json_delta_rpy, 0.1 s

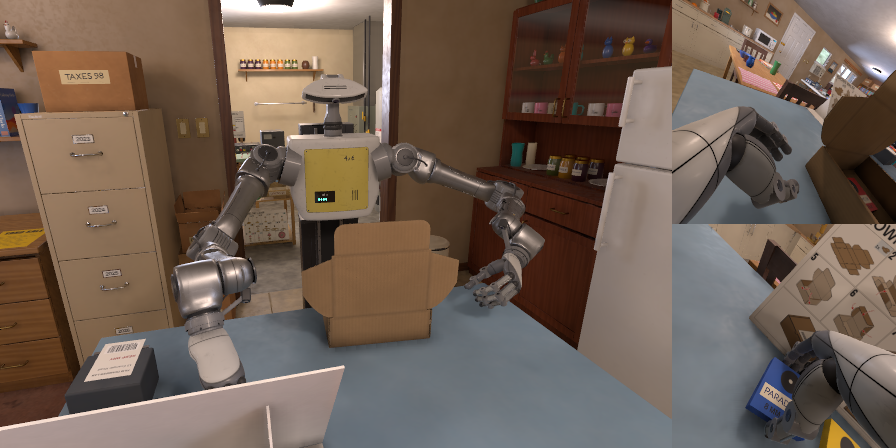R 838 -316 27, 0 0 -100, 94 33 0, 75, tips 11 6 134, 25 97 135, 6 98 135, -12 98 131. L 604 258 82, -4 -90 -43, -100 5 0, 35, tips 14 -25 134, 25 -77 135, 6 -76 135, -11 -77 131. Base. Camera 1403 -227 542, -94 16 -31, 18 98 -2

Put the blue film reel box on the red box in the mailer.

{"right": {"position": {"x": -2.1, "y": -0.5, "z": 9.5}, "grip": 0.58}}
